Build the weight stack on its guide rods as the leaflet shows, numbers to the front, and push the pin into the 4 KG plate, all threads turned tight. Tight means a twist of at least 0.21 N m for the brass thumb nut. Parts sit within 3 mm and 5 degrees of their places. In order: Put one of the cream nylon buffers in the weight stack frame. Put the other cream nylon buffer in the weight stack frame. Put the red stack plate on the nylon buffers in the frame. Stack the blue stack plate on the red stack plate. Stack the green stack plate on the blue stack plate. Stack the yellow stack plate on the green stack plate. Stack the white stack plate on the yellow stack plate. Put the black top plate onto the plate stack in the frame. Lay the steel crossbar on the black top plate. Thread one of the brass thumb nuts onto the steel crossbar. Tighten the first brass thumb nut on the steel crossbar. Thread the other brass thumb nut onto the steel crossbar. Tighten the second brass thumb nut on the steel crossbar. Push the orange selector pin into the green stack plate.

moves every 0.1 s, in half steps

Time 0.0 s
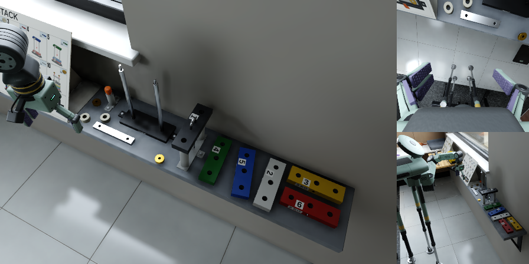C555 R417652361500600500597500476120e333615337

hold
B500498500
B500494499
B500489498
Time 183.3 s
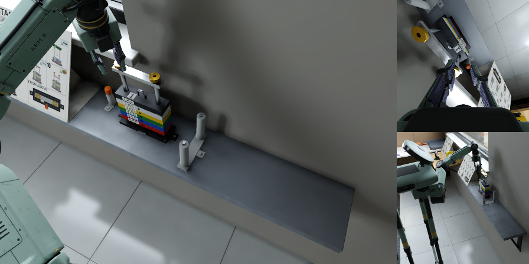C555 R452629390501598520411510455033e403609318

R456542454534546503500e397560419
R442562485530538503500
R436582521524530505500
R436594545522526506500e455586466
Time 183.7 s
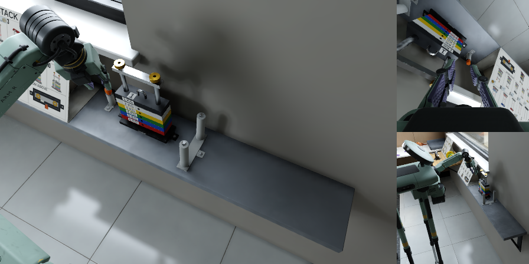C555 R440643389505592540402513483033e385624303

R447600564527528510500e465586472
R460598570531532514500e475584478
R477588567531532514500e482582481
R488570558529528513500e487568487
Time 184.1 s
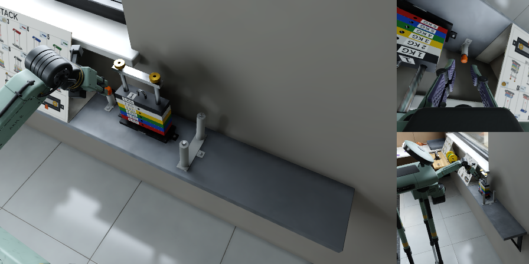C555 R433662402508582556400506506033e380641299

R494550545525522511500
R497534530516514507500
R499516514508506502500
hold
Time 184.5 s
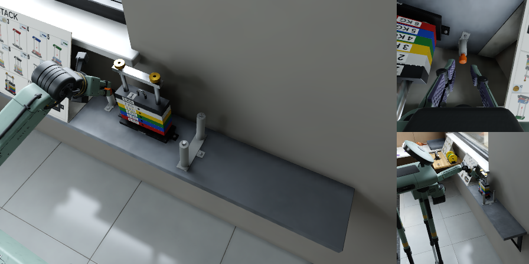C555 R432668408510577563401500516033e379649297

hold
R500500500
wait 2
R502514515
R504528530501502502500
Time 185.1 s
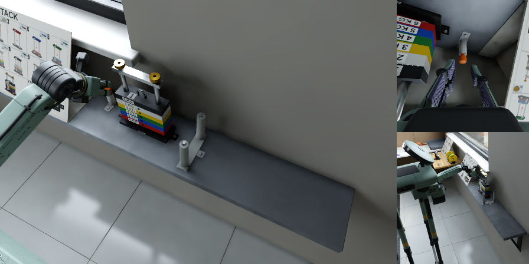C555 R432669409510577564401500516033e379650298

R507538535
R508536533
R506532529
R504528523
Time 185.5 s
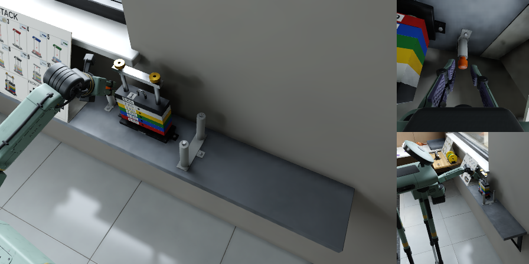C555 R434676416510577563401500517033e382654302

R501518513
R500506504
hold
hold
R500500500500500500477
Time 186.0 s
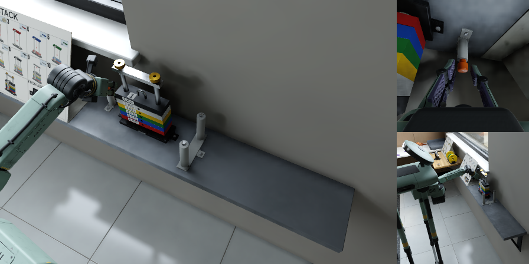C555 R434678418510576564401499517033e383655303

hold
hold
hold
hold
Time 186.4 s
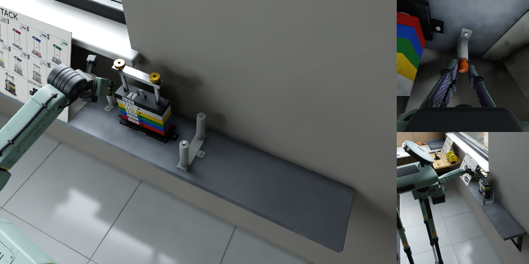C555 R434678418510576564401499516021e383655303

hold
hold
hold
hold
hold
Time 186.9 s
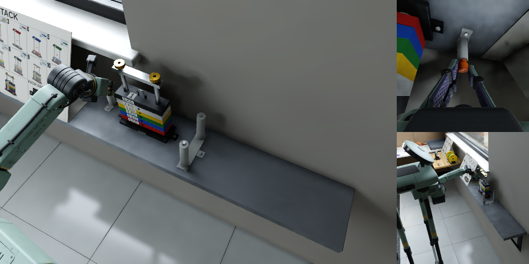C555 R434678418510576564401499516020e383655303

R500476500
R500450500
R500436500e503458510
R502436499e501454506
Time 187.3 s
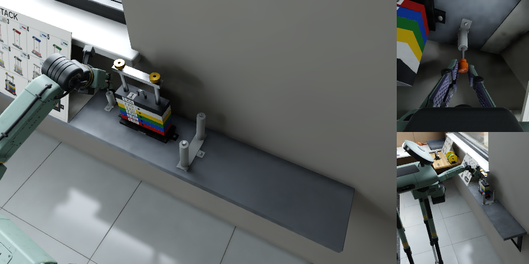C555 R434668418510576564401500517020e383650305

R499438494499496498500e499464503
R498444485498492492500
R496448461497480479500
R494464434494468466500
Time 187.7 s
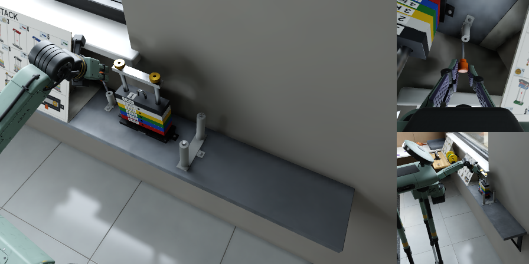C555 R433657412511576564401510506020e382645304

R495472417491458457500e471510450
R498480418488454452500e473512451
R503490422486452448500
R507498429486450448500
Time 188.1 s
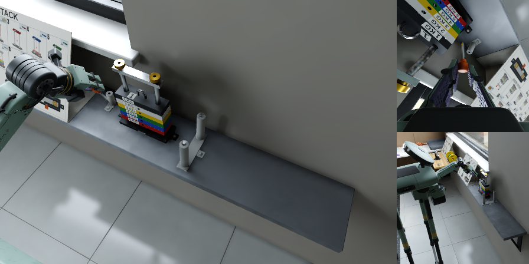C555 R433653395517576563413542473020e377648293

R510506438484452449500
R513514444481452448500
R517520450481452448500
R520528456482452450500e498540473
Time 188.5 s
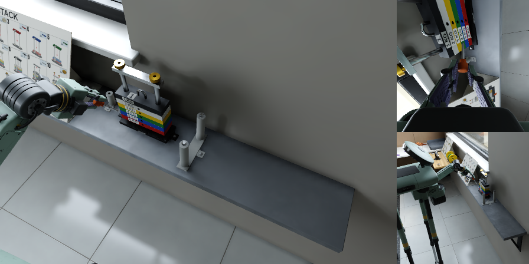C555 R436656384524576561449563441020e375656286

R523532463482452450500e499544475
R525538467481454448500e505552476
R528544472479454449500e506556483
R529542474479454449500
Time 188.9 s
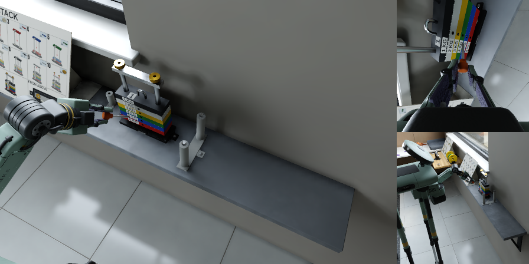C555 R442665377531574560497564423020e375667281

R528544477480454451500
R526542478480454451500
R526542478478452450500
R526538480478454450500
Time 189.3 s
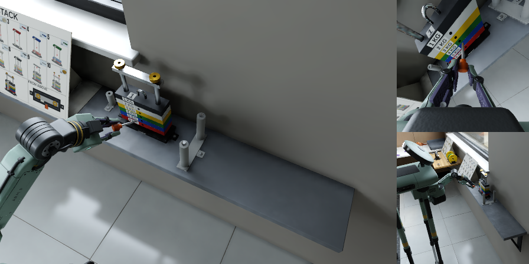C555 R447673372536571561544545422020e379681278

R522534482478456450500e525558479
R520532483477454449500e528558477
R520526486476456451500e528556481
R519522489477458453500e531554486
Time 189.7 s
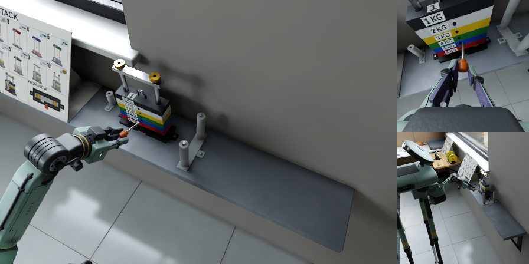C555 R451679369541567562577511437020e385693273

R514516492478464459500e526544489
R510510494482470466500e523534491
R505504497488478475500e516524495
R503502498493486483500
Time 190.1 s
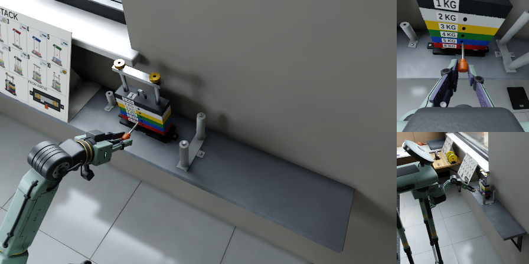C555 R453681368544564563588486454020e390701271

R502500499495494491500
hold
R500500500500500500500
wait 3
R504494507
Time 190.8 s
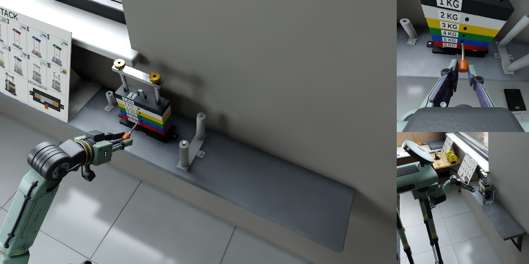C555 R453681368544564563588483456020e390702272

R507490512
R507490517
R507494517502498499500
R506498515
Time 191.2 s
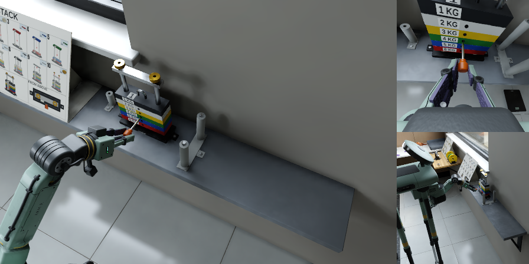C555 R455680371544564563588483456020e390700275

R507500512
hold
R502500503
hold
hold
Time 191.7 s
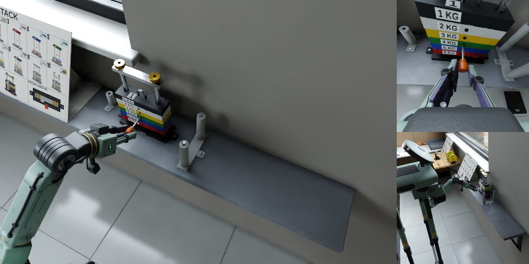C555 R456680373544563564588483456020e390700277

R504500511
R511500523
R517500532
R517498532
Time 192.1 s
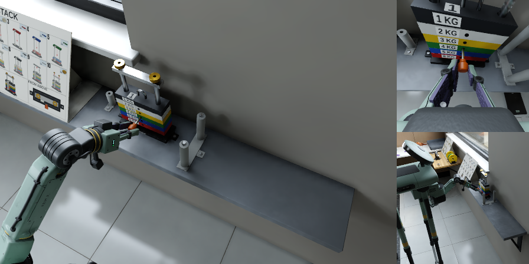C555 R458680377544564564588483456020e390698281

R512498528e498484524
R511500523
R509500520
R507500517
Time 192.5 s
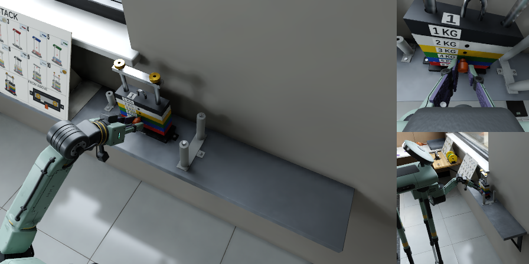C555 R460680382544564564588483456020e390696286

R503500510
R502500503
hold
hold
R501500502500500500515
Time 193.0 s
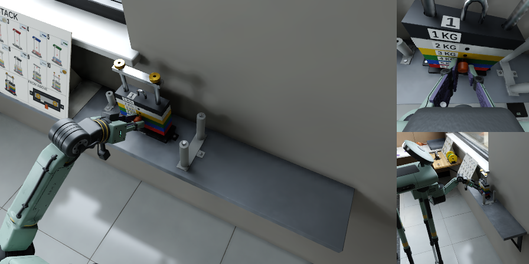C555 R461680383544564564588483456020e391696287

R500500500
hold
R497498495500500500526
R490490478
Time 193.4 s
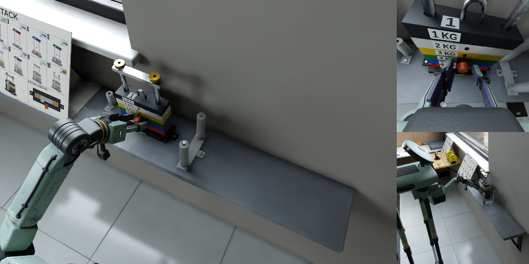C555 R461679382544564563588483456044e390695287

R479480464
R464470463
R447460473
R429448486e470466476
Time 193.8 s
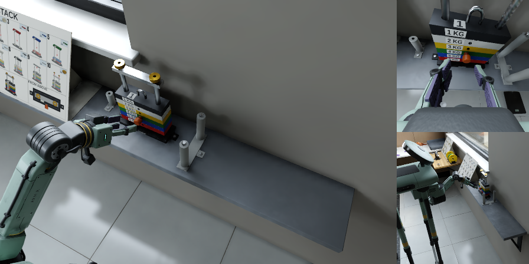C555 R452672375544564564588483456050e387694282

R418442495e467458480
R427450499e474464487
R444460500e482472492
R470478501
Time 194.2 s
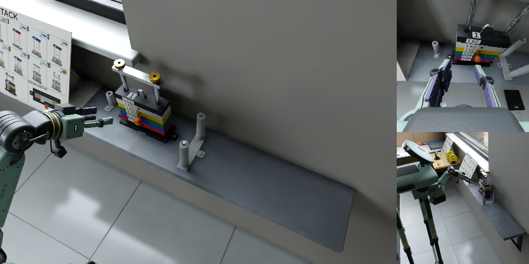C555 R438662375544564563588483456050e382687278

hold
hold
hold
hold
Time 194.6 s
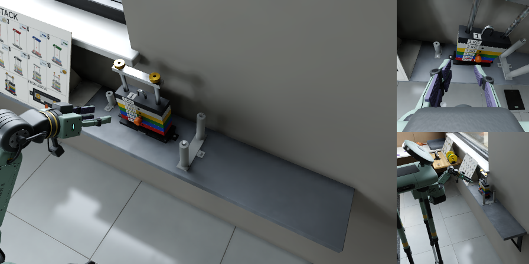C555 R438662375544564563588483456050e382686278

hold
hold
hold
hold
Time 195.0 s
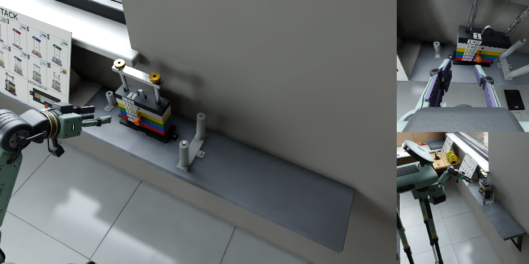C555 R438662375544564563588483456050e382686278

done
